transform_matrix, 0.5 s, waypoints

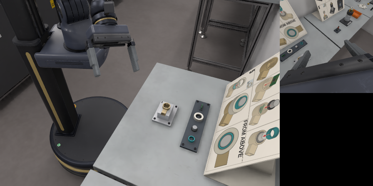R 299 -404 253, 30 -73 -61, -78 -56 29, 110. Camera 392 -854 633, -5 69 -72, 100 6 -1
matrix: 0.553 -0.779 0.295 0.299 -0.390 -0.555 -0.734 -0.404 0.736 0.291 -0.611 0.253; gripper: 0.110

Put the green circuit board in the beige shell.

matrix: 0.594 -0.420 0.686 0.403 -0.225 -0.906 -0.360 -0.350 0.772 0.059 -0.632 0.160
